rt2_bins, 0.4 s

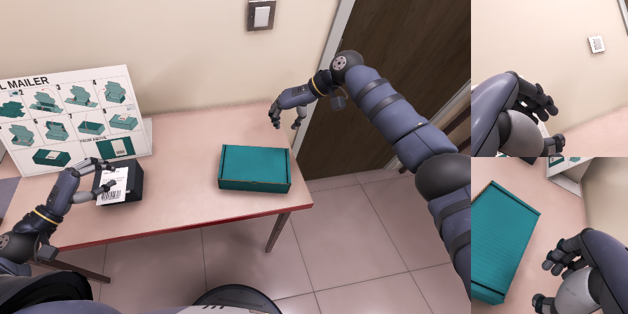R 622 -68 155, 0 0 -100, 1 100 0, 32, tips 15 23 125, 21 70 125, 4 71 125, -13 71 121, -28 73 109. L 372 376 155, 71 -48 -53, -62 -6 -78, 24, tips 15 -27 124, 21 -66 126, 4 -67 125, -12 -67 122, -27 -69 109. Base. Head 9 54. Camera 122 12 662, 57 9 -81, 15 -99 0

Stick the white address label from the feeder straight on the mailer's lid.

0 129 127 128 129 128 131 170 128 128 128 128 128 128 128 128 128 128 128 128 128 128 128 68 129 95 125 91 148 191 128 128 128 128 128 128 128 128 128 128 128 128 128 128 128 128 128 128 128 128
